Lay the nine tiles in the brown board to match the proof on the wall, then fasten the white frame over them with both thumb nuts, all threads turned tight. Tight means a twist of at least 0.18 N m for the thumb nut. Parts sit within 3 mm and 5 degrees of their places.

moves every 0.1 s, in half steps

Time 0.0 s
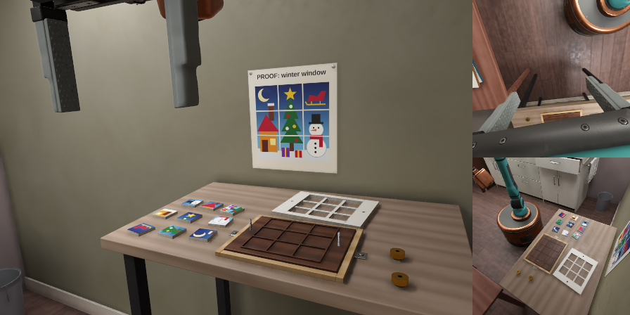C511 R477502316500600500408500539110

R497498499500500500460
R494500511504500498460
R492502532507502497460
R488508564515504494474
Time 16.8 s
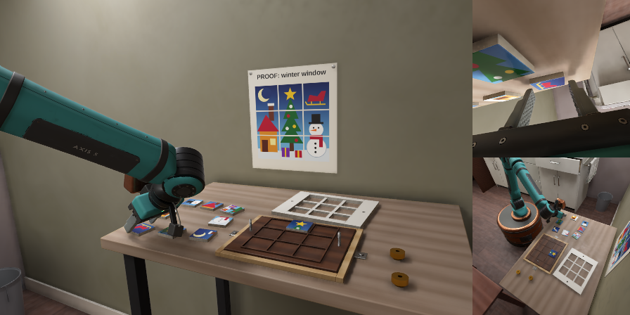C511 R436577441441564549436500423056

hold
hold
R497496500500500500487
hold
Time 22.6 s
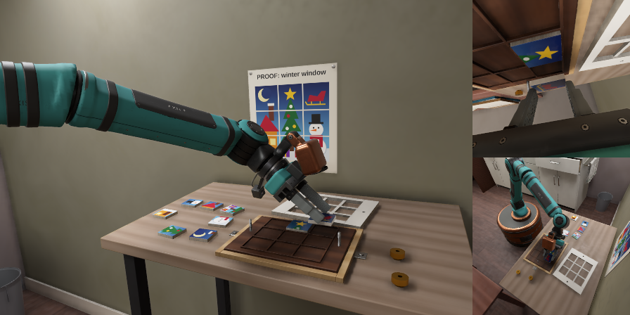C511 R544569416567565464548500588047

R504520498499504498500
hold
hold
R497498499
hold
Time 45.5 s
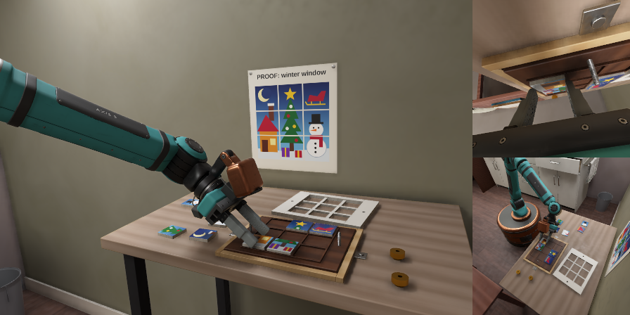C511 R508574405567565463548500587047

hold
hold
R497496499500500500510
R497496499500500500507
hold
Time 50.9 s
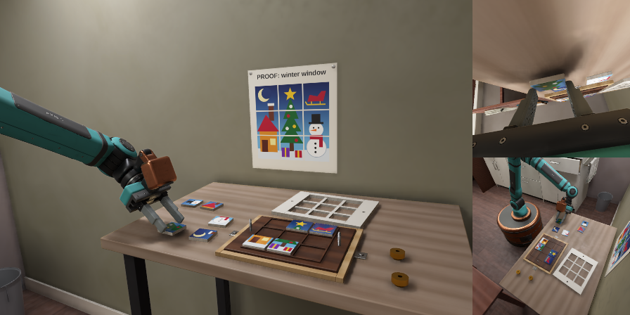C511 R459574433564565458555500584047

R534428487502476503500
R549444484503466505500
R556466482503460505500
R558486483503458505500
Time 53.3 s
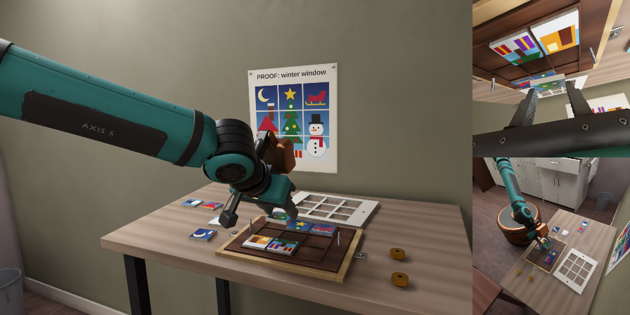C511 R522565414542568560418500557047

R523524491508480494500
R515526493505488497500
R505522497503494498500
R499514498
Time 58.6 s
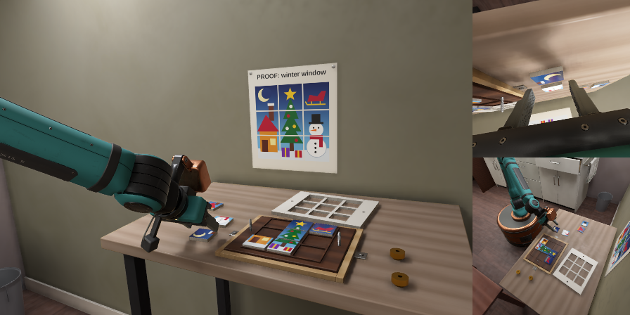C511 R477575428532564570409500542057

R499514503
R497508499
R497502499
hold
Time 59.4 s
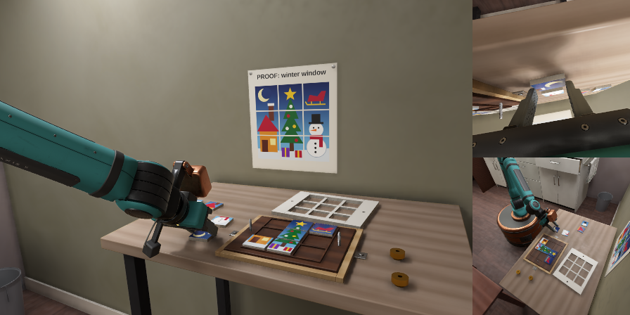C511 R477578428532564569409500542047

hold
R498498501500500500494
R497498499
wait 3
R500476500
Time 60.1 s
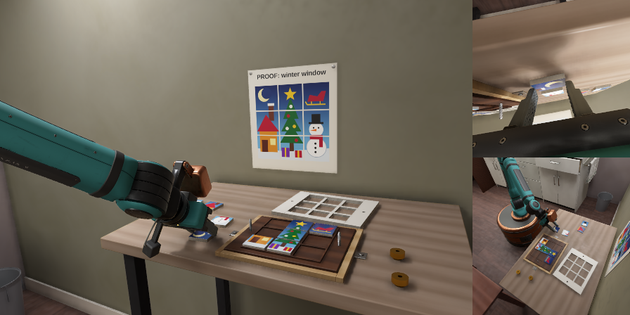C511 R477578428532564570409500542047

R502454499498502501500
R509432500495512502500
R520430500489524505500
R530444501486534507500
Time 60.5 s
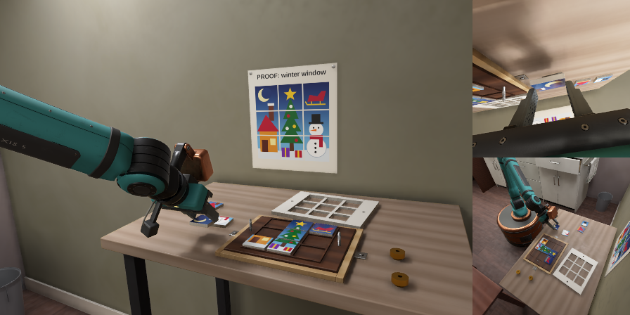C511 R479568428535568565412500548047

R535466501486538508500
R536484501488540507500
R539492499490540507500
R538494500492542506500
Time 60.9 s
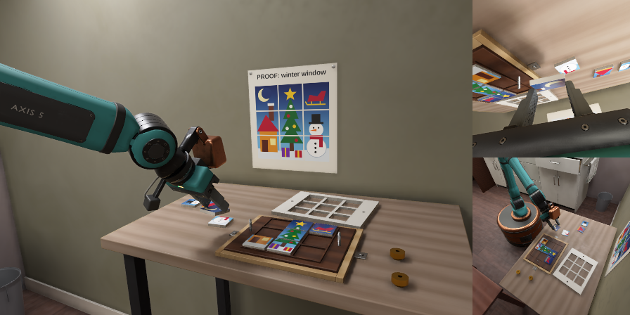C511 R487564429545575549427500568047

R538496500496544504500
R538498497499544501500
R538498497501544498500
R538498497501544498500
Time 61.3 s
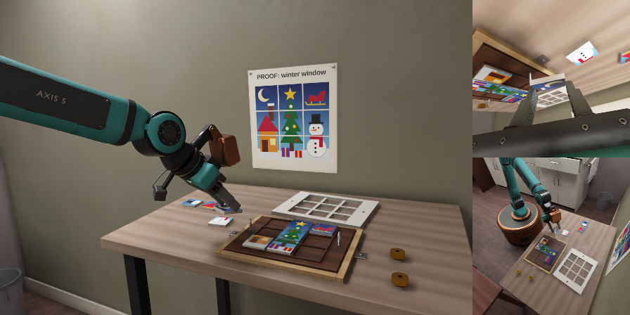C511 R494564429555577533449500586047

R536494498502544497500
R537496498500542496500
R538496498500542494500
R537496497500542494500
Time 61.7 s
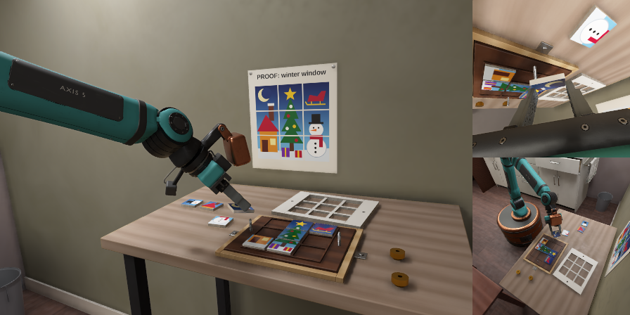C511 R502564429564575516475500597047

R536496497502544492500
R535494498501544492500
R534496500501542492500
R534496499498542492500
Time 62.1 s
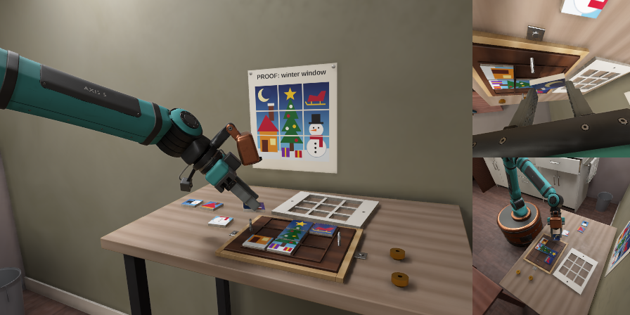C511 R509564428569572498503500600047

R536496499498542490500
R534498499497542490500
R532500499498542490500
R531504499498538490500
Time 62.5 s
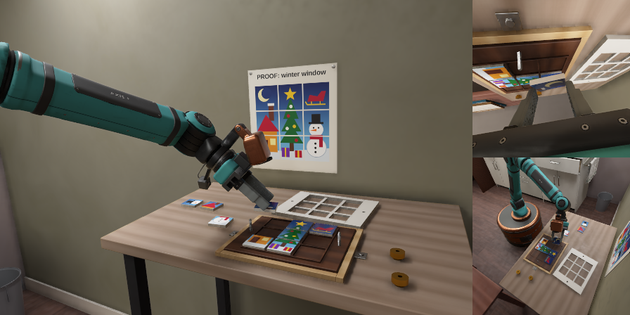C511 R516564428570568478530500595047

R527510500498532492500
R521520498496526495500
R513528499498518495500
R505528497498510496500
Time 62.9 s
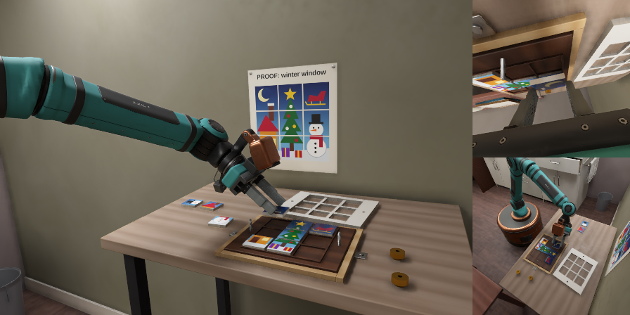C511 R521568428567565464547500588047

R501518497
R499508498
hold
hold
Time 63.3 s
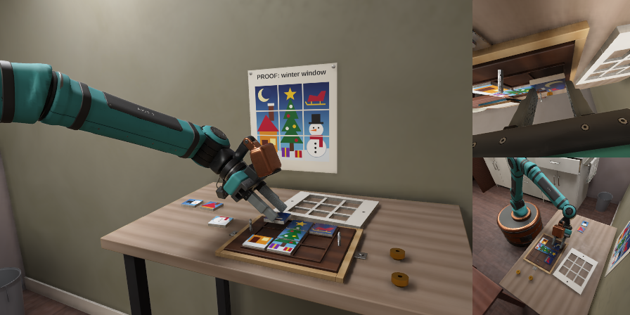C511 R521571428567564463549500587047

hold
R497502499
R497508499
R497510499
R497510499
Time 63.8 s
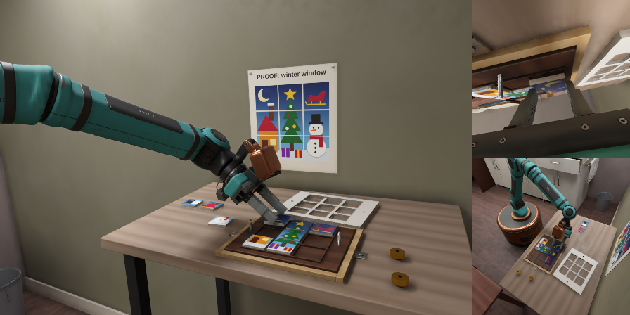C511 R521573428567564463549500587047

R497506499
R497504499
hold
hold
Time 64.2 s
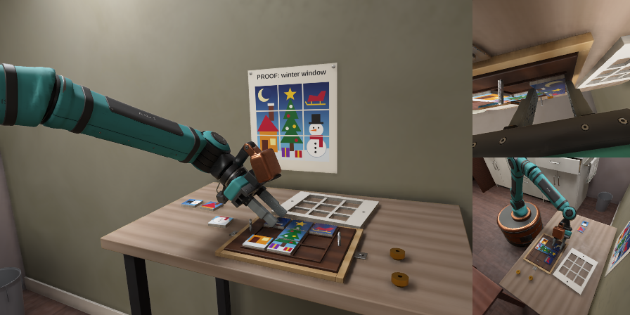C511 R521574428567564463549500587047

hold
R499496498500500500510
R499496498500500500507
hold
hold
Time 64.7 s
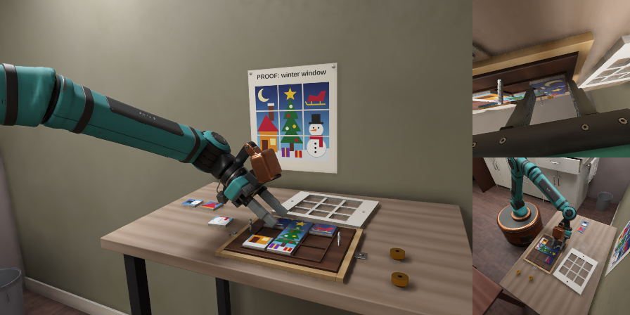C511 R521574428567564463549500587054

hold
hold
R496478500
R491458505
R472442527500502500500
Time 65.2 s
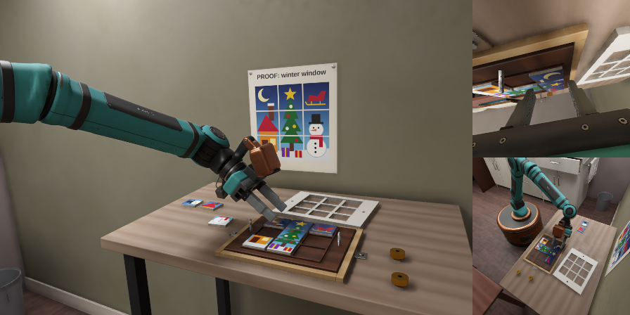C511 R520570429567564463549500587054

R449444552500504500500
R429460574500504500500
R420480582500504500503
R418494587500504500500
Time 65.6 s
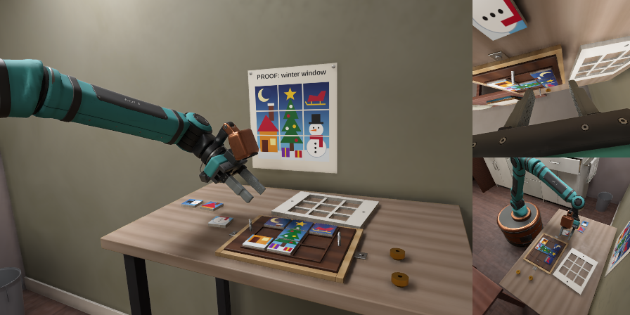C511 R508563443566564461551500586057

R416498586499504498500
R416498585499504498500
R416496586500504500500
R417498586500506500500
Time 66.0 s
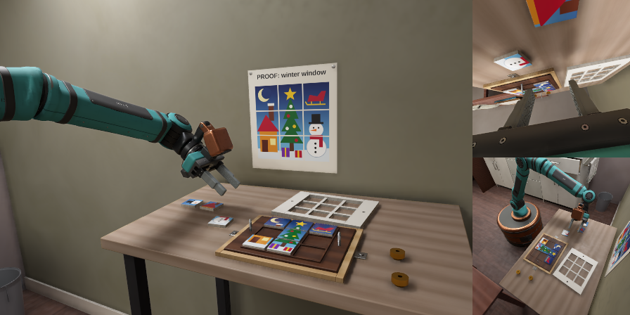C511 R492563460565564459553500585057

R418498584
R425502576500504500500
R436506566500504500500
R453522548
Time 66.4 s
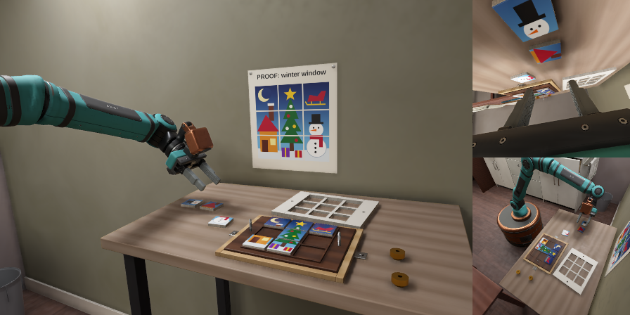C511 R479565474564563457556500583057

R470530530
R485530513
R495522503
hold
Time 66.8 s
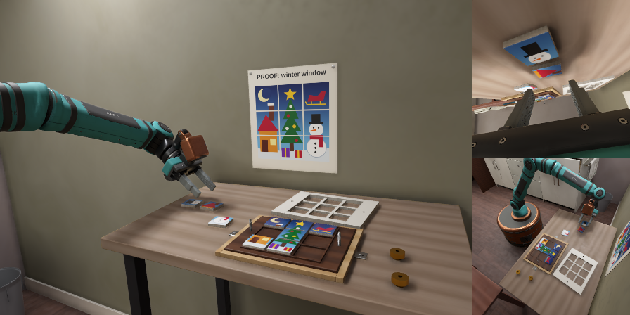C511 R476570477564563456556500583057

R499500498
hold
hold
R509508492
R519520485
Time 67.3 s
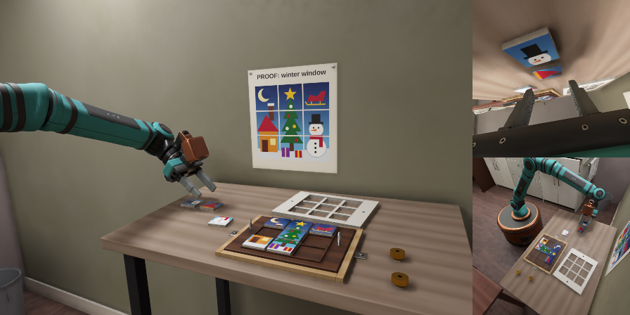C511 R477572476564563456556500583057

R522526483
R517524486
R509518492
R502514496
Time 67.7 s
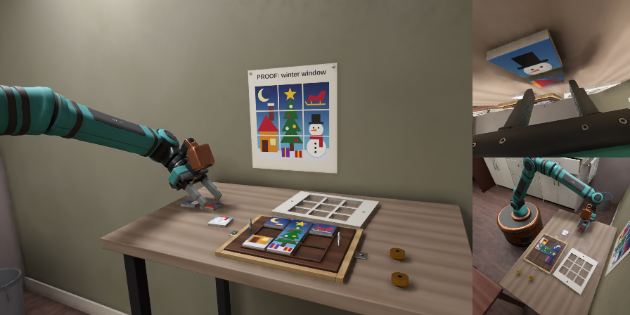C511 R480576474564563456556500583057

R499508498
hold
R499500498
R499498498502500499486
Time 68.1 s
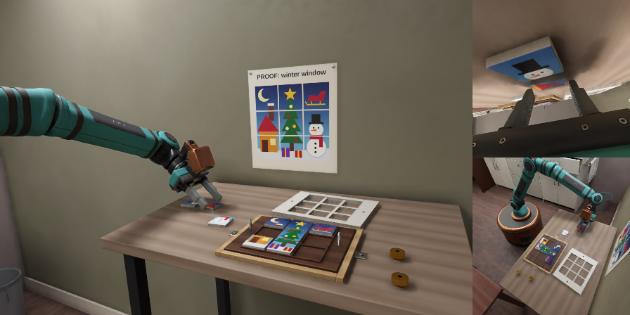C511 R480578474564563456556500583056

hold
hold
hold
R497498499500500500494
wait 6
R501498497
hold
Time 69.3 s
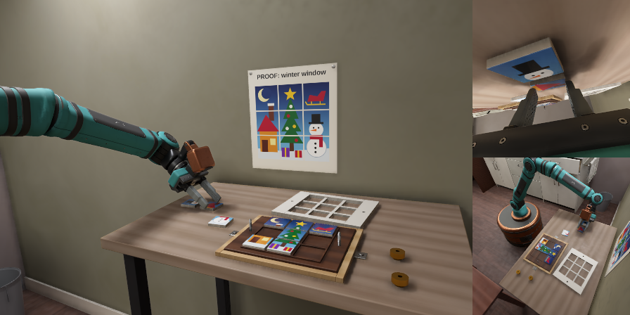C511 R480578474564563457556500583047

hold
hold
R499478498
R501456497
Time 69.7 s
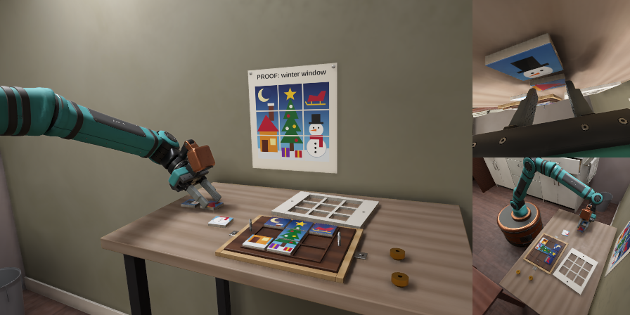C511 R480576474564563457556500583047

R508426483
R519416463
R537432434500498500500
R553460414500496500500
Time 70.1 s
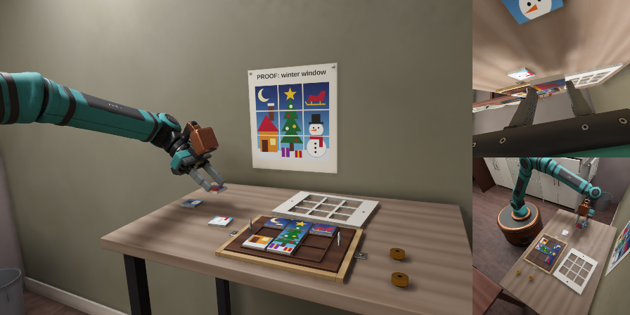C511 R485563466564564457555500583047

R558480400500494500500
R560486398
R560486397500496500500
R559486399500496500500
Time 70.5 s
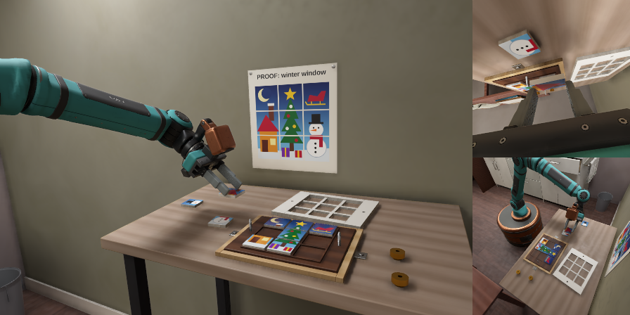C511 R497561446565564459553500585047

R558486397499496498500
R559486398499496498500
R560486398499496498500
R555492402500496500500
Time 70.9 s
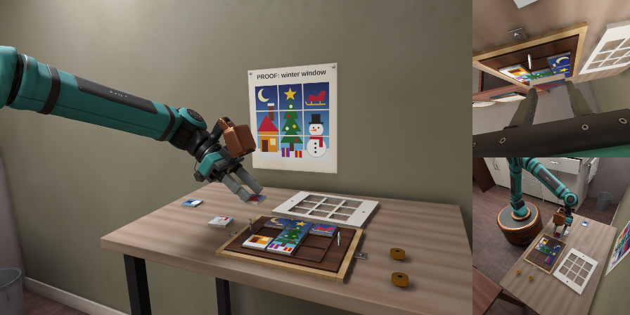C511 R509559427567563461550500586047

R545512418500496500500
R532536440
R517550469
R507552487
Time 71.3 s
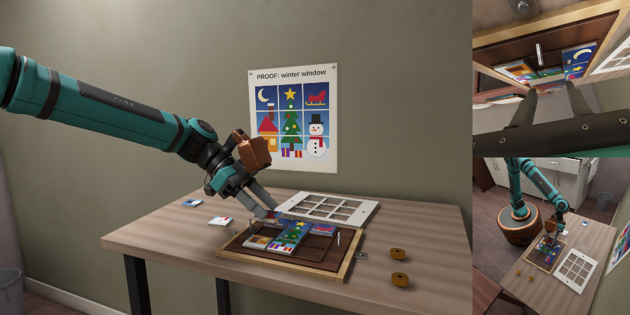C511 R515566417567564462549500587047

R499538498
R497524499
hold
hold
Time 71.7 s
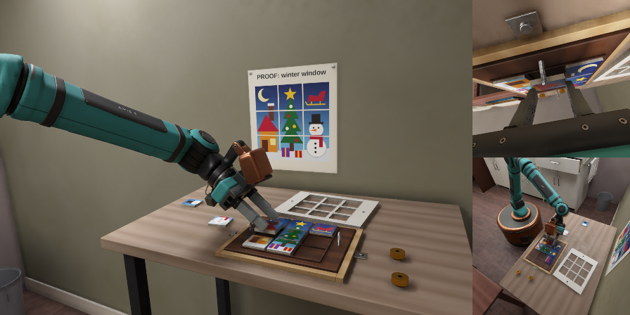C511 R515571417567564462549500587047

hold
R497496499
hold
hold
R496496500
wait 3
R497500499
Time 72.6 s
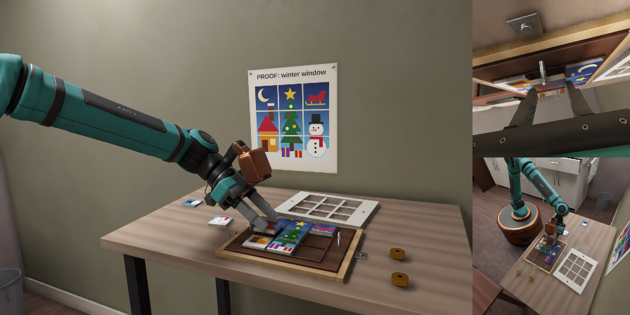C511 R515571417567564462549500587047

R497504499
R497508499
R499508498
hold
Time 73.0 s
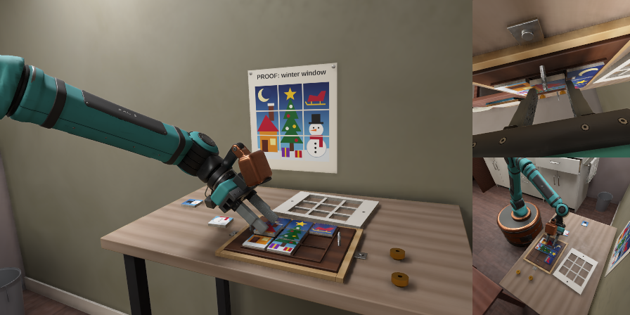C511 R515573417567564462549500587047

R497502499
hold
hold
hold
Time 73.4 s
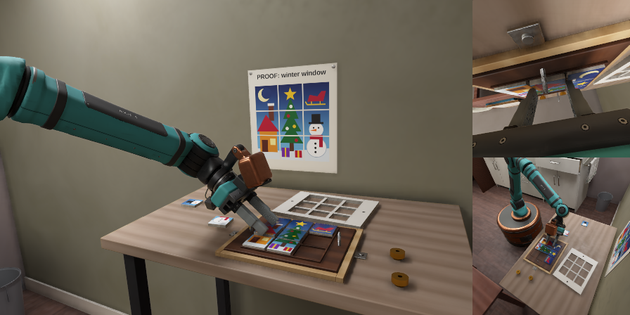C511 R515573417567564462549500587047

R499498498500498500510
R499496498500498500507
hold
R497496499
